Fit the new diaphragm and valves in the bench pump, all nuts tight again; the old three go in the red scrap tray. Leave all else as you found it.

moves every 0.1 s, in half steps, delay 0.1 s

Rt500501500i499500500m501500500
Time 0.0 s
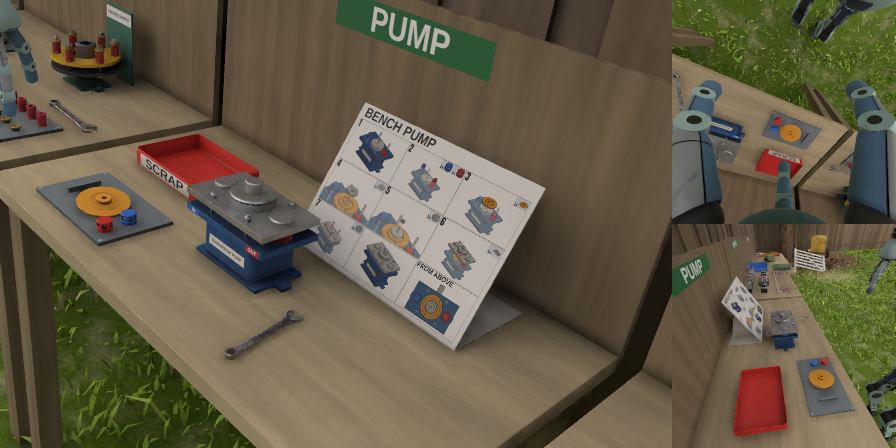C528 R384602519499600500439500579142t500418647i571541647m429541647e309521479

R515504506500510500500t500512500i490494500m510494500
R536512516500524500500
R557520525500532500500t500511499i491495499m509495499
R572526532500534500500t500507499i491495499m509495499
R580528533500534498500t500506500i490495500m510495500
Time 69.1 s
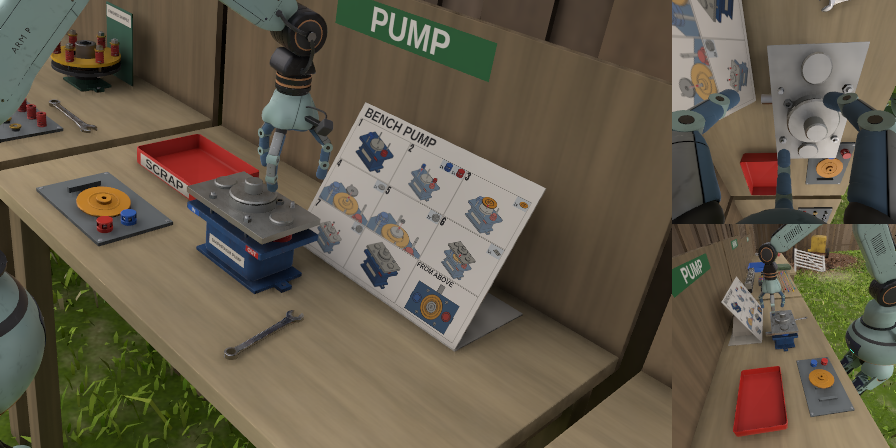C528 R493640556500600500402500480092t500441647i545526647m456525647e425538516

R500504500t500508500i490494496m510494494
Rt500509500i490494492m510494490
R502504500t500509500i489494487m511494488
R502504500t500511496i490494489m510494491
R500504500t500512491i490495493m509495495
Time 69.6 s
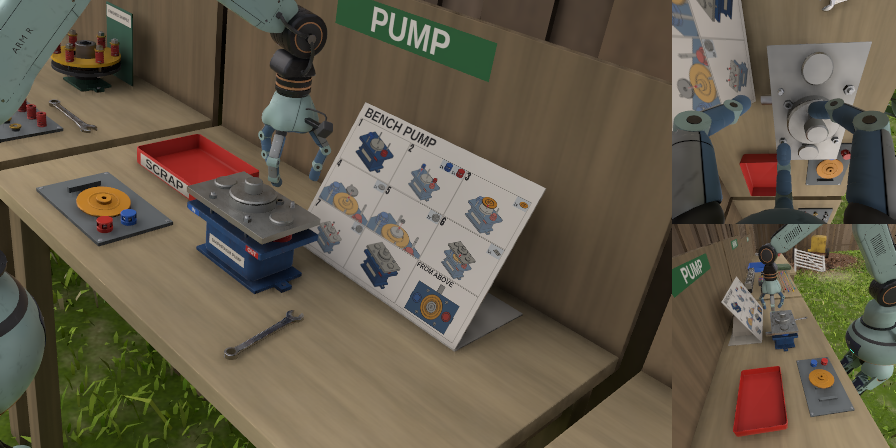C528 R493641556500600500402500480057t500455646i529516635m473516634e426538516

R500504500t500511489i491495498m508495499
Rt500512490i495497500m505497500
R500504500t500510494i496497500m503498500
R500504500500502500500t500508497
Rt500506499
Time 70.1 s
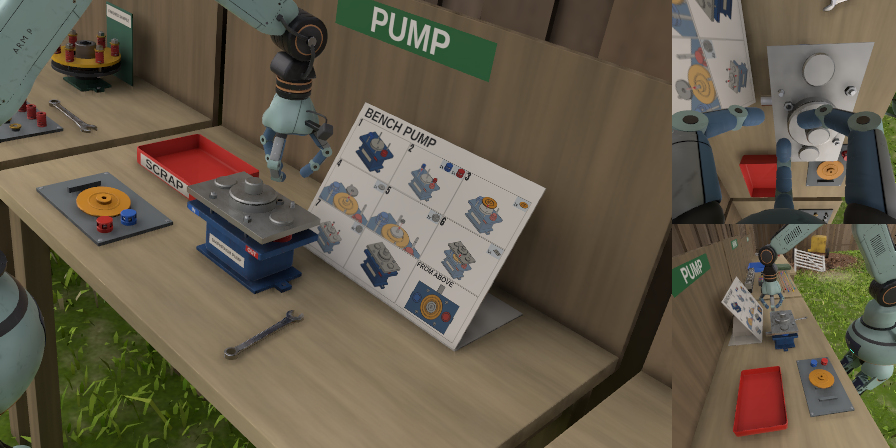C528 R493642556500600500402500481033t500472633i520511633m480511633e426538517

R500502500t500505500
R500504500t500494501i498499499m502499499
R500504500t500503500i499500500m501500500
R500504500t500503499
R500504500
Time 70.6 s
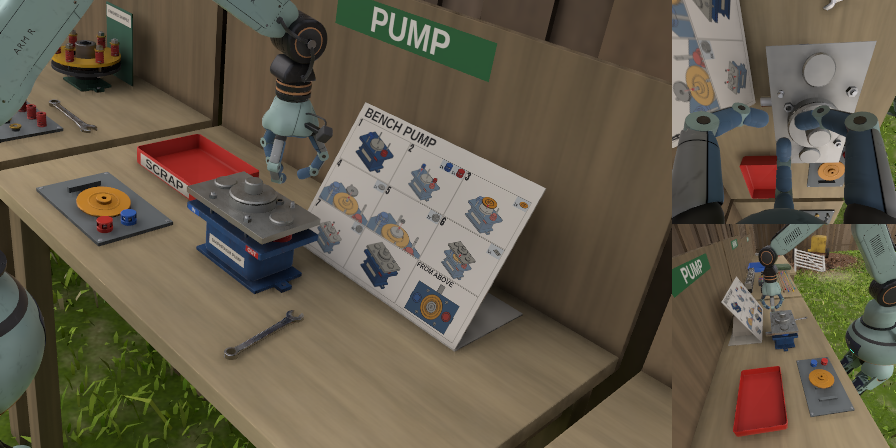C528 R493643556500600500402500481029t500476633i519511633m481511633e426538517

R500504500
hold
R500502500
R500504500
R500504500
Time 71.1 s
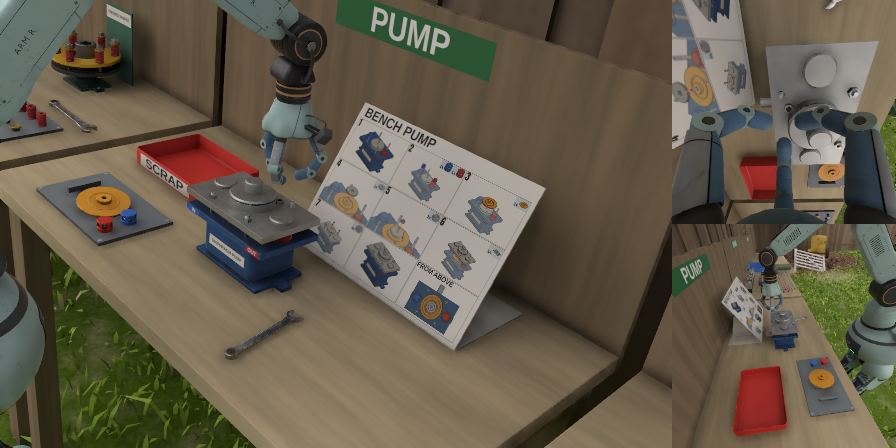C528 R493644556500600500402500481028t500478633i519511633m481511633e427539517

R500504500
R500504500
R500504500
hold
R500504500
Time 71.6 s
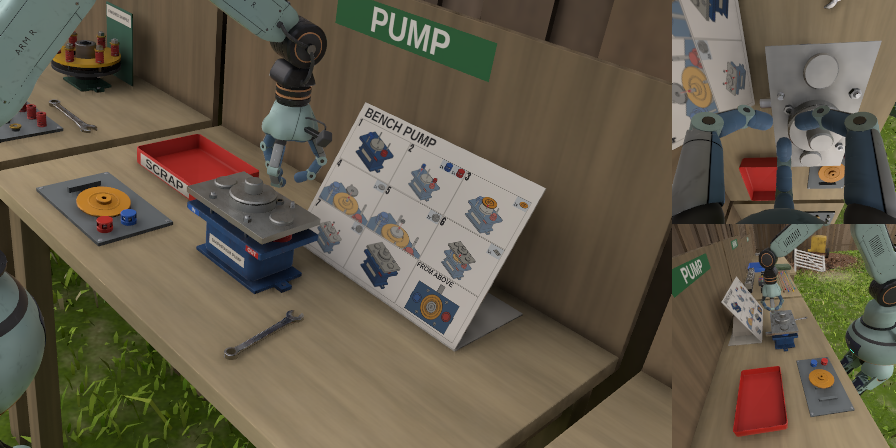C528 R493644556500600500402500481028t500478633i519511633m481511633e427539517

hold
R502504500
hold
R500504500
R500504500
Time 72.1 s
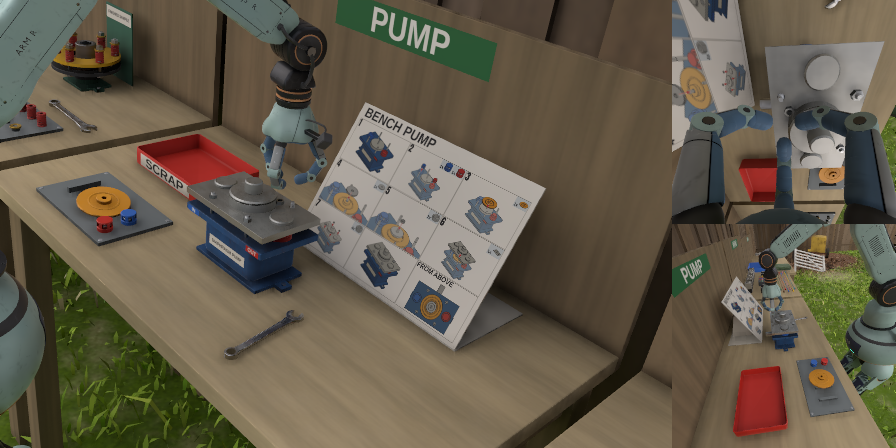C528 R493645555500600500402500481028t500478633i519511633m481511633e427539517

R500504502
R500504500
R500504500
hold
hold
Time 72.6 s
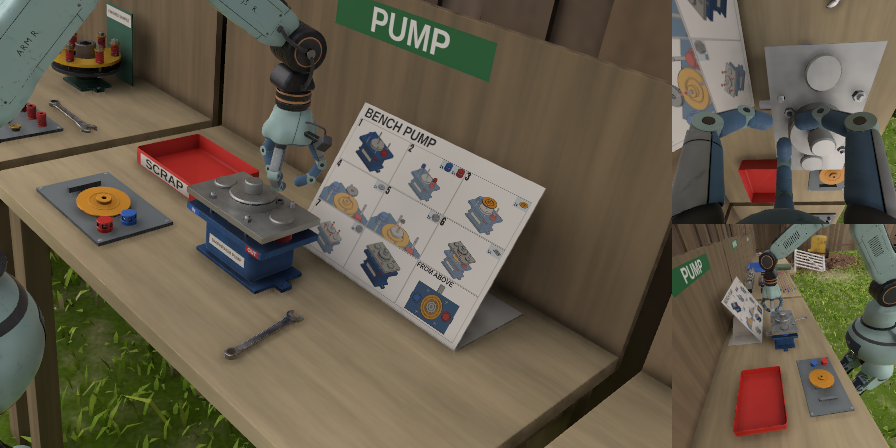C528 R493646556500600500402500481028t500478633i519511633m481511633e428540518

hold
R500508500500502500500
R500516500
R500520500
R500518500
R500518500
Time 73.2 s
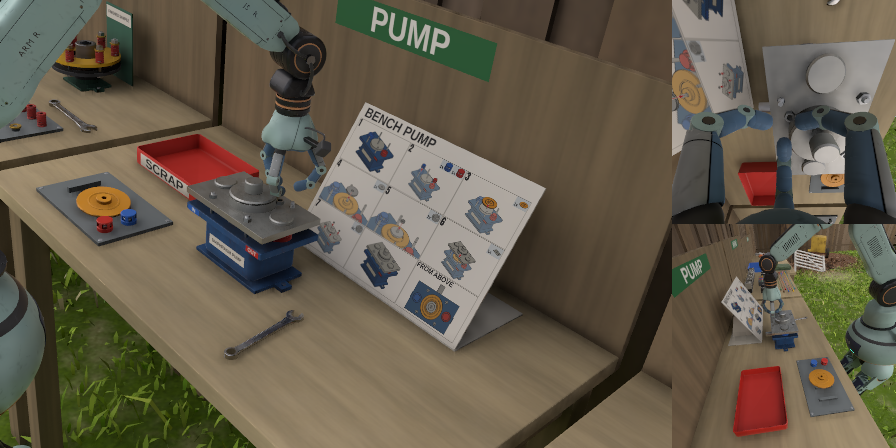C528 R493650556500600500402500482028t500478633i519511633m481511633e429541518

R500516500
R500516500
R500514500
R500512500
R500510500
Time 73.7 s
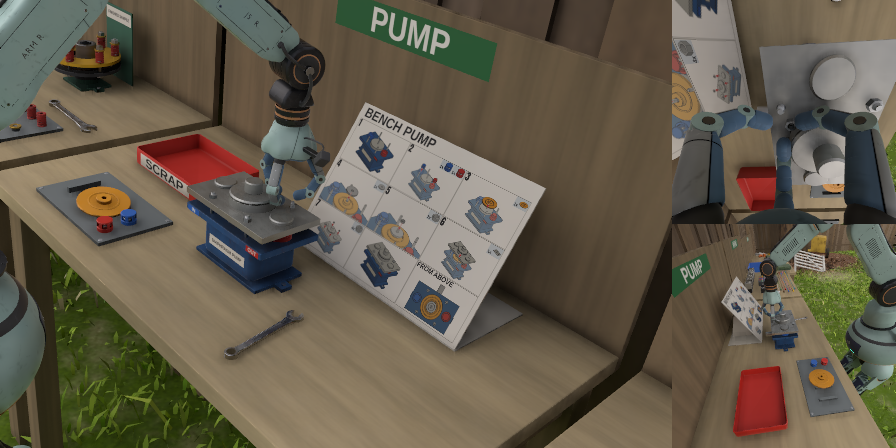C528 R493654556500600500402500482028t500478633i519511633m481511633e431542519

R500508500
Rm499500500
R500502500
hold
hold
hold
